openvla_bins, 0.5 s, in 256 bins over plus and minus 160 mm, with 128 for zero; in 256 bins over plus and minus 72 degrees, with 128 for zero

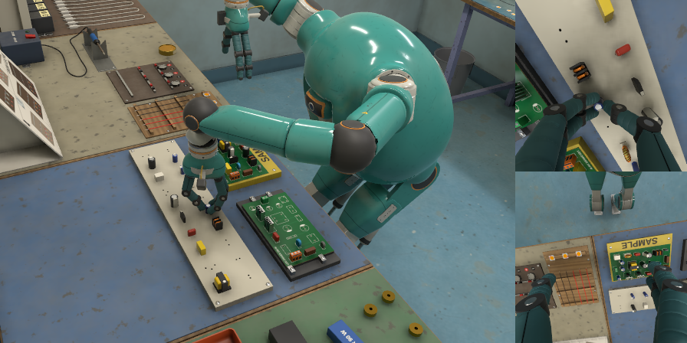R -59 -286 1385, -5 79 61, 37 59 -72, 126, tips 0 -75 146, 12 74 147, -12 74 147. L -114 74 1203, -2 79 61, -100 -4 3, 4, tips 0 10 145, 12 -10 147, -12 -10 146. Base. Camera 834, 5 -79 -61

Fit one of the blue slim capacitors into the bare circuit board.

128 128 128 128 128 128 255 128 128 128 128 128 128 128 128 128 142 107 113 128 128 128 1 128 128 128 128 128 128 128 128 128 128 128 128
